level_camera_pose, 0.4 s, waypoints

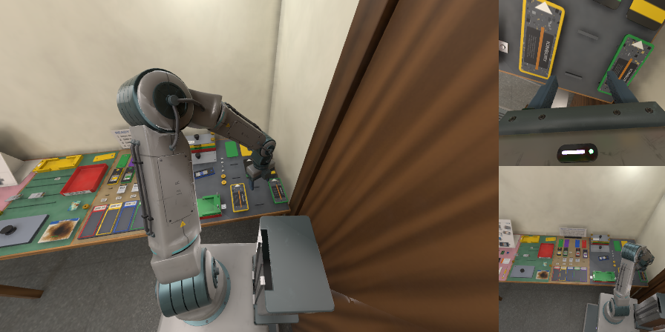R 46 594 445, -1 100 0, 82 0 57, 75. Base. Head -91 47. Camera 704, 0 74 68, 100 0 0
R511649361499600500582500557075 B500500500 E500500

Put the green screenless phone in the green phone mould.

R532657367500600500598500521075 E501500
